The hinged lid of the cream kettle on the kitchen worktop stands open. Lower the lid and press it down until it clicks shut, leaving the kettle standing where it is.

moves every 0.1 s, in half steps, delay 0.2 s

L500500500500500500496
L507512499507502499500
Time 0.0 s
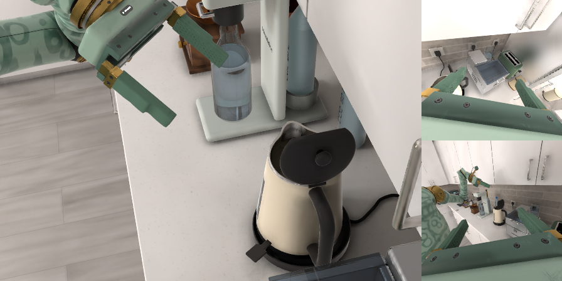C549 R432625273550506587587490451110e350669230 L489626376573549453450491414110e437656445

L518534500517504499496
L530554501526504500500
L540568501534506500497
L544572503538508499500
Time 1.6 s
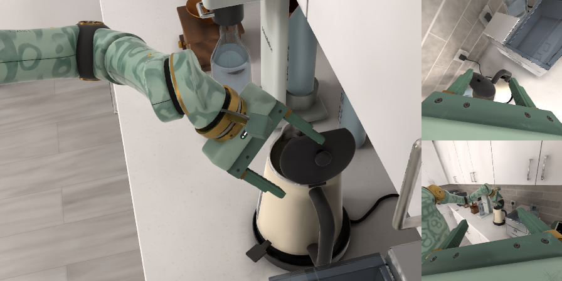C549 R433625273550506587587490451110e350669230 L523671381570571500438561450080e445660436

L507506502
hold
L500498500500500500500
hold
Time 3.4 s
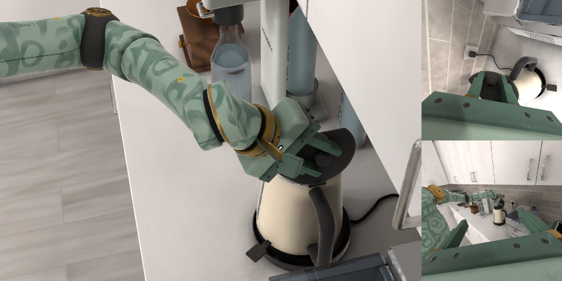C549 R432625273550506587587490451110e350669230 L532680392572568518436573476034e447654437

hold
hold
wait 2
L496498508492494496500
L496496517483488496500
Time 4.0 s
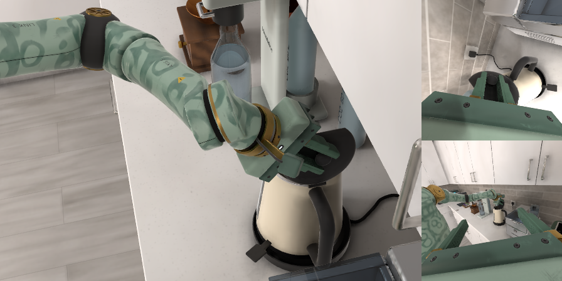C549 R433625273550506587587490451110e350669230 L532680392572568518436574476023e447654437

L495498528475482495500
L493500532472478495500
L491502533469478497500
L491504533467478498500
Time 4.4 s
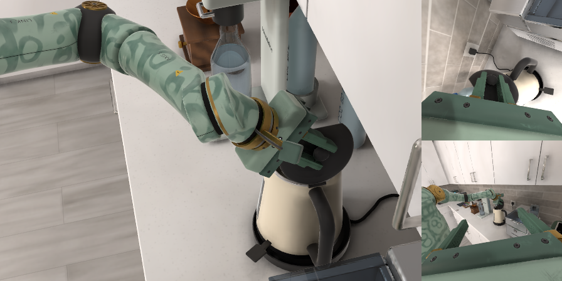C549 R433625273550506587587490451110e350669230 L532680396572568516442571460024e444651442

L493508532467478498500e476484528
L493510532467478501500e475498520
L491514530467478504500e477502516
L493516529467480507500e477508513
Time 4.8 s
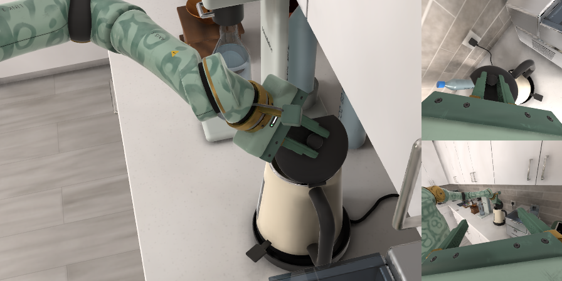C549 R433625273550506587587490451110e350669230 L530681403570570510451559436024e439648448

L493518526468482508500e476518509
L492520525466482510500
L492522522465484511500
L494524521465486511500
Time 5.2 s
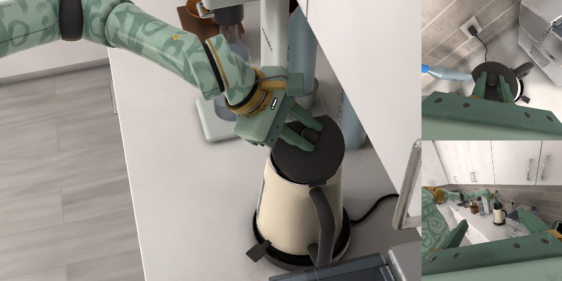C549 R433625273550506587587490451110e350669230 L529685408565576501458537417024e434651450

L496522517468490511500
L495520512472492510500
L495518509476494509500
L496516508484496508500
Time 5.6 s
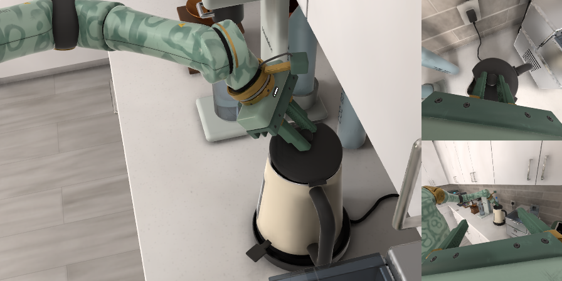C549 R433625273550506587587490451110e350669230 L528690412559579487464512408024e430655450

L497514505491498505500
L497512503
L497510503
hold
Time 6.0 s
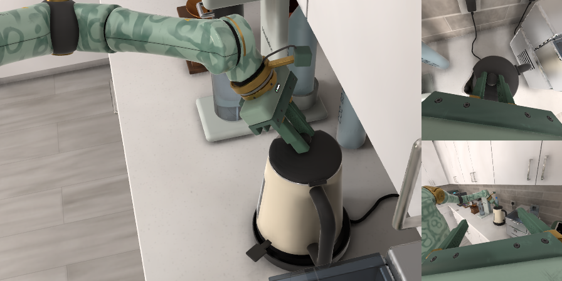C549 R432625273550506587587490451110e350669230 L528693413556580479466499406023e429657450

hold
hold
L501500502500500500500
hold
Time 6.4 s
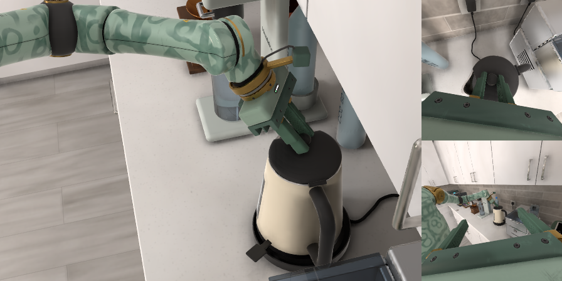C549 R432625273550506587587490451110e350669230 L528694413557580479466499406024e429657450

hold
L498500501
hold
L500500500500500500500
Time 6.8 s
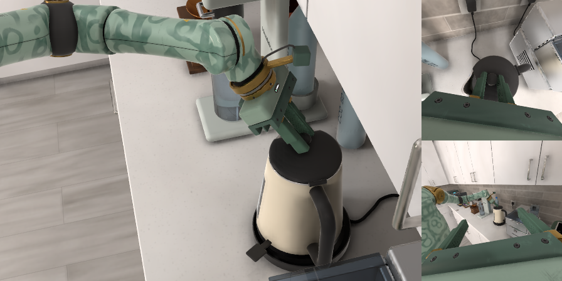C549 R432625273550506587587490451110e350669230 L528694413557579478466499406023e429657450

hold
hold
hold
L500500500500500500512
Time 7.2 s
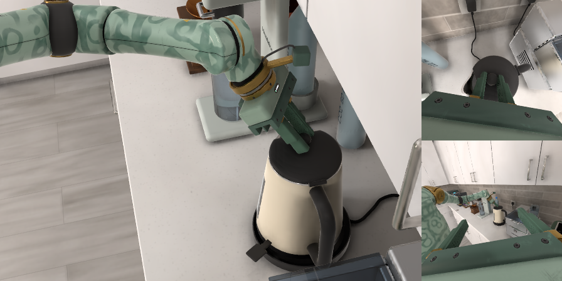C549 R432625273550506587587490451110e350669230 L528694413557579478466499406023e429657450

hold
hold
hold
L497496500500500500529
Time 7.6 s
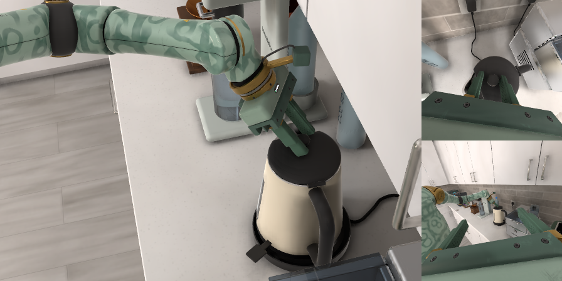C549 R433625273550506587587490451110e350669230 L528694413557579478466499406035e429657450

L483480504504500502500
L465458505504500502526
L444442505
L428434500500500500520
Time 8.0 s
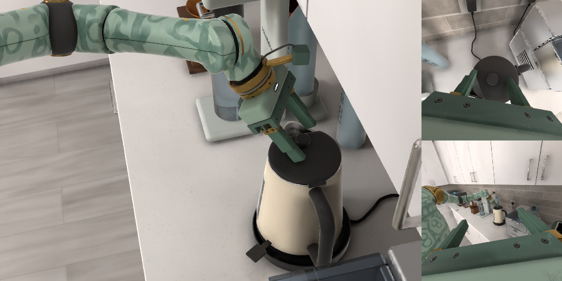C549 R433625273550506587587490451110e350669230 L526691413556580480466500406079e427656452

L421438498
L422446497
L432460496
R500500500 L446470498
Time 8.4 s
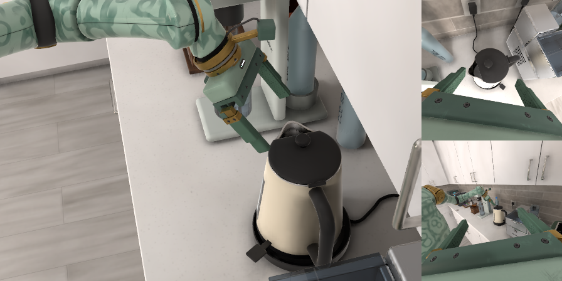C549 R432625273550506587587490451110e350669230 L511678413557580480466500406110e417657456

L469484497
L489494499
hold
hold
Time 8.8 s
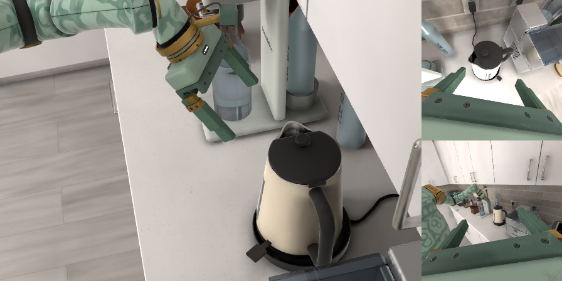C549 R432625273549506587587490451110e350669230 L502673413557580480466500406110e413658457

hold
hold
hold
hold
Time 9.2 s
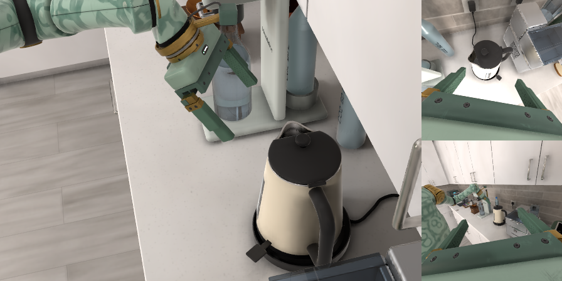C549 R432625273550506587587490451110e350669230 L502673413556580480466500406110e413657457

hold
hold
hold
hold
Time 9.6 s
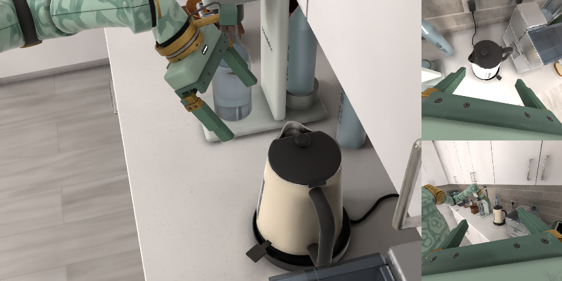C549 R432625273550506587587490451110e350669230 L502673413556580480466500406110e413657457

hold
hold
hold
hold
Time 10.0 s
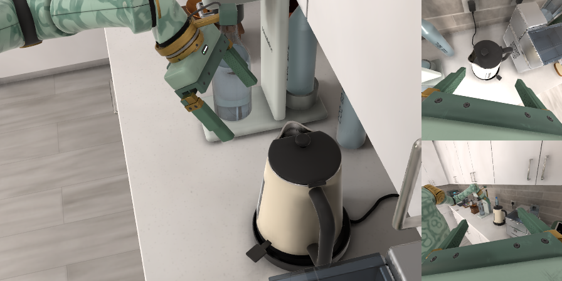C549 R432625273550506587587490451110e350669230 L502673413556580480466500406110e413657457

done
